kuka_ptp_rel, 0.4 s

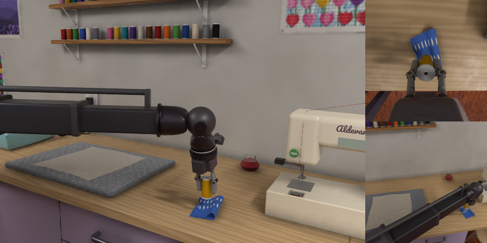R joints 64 187 171 14 -84 -67, 467 -753 920, 26 1 -97, 4 -100 0, 28. Torso joints 608. Camera -288 -1107 1264, 85 49 -20, 50 -87 2

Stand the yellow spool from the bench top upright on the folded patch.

GRIP(19.8)
SET_torso({t1 -25.0})
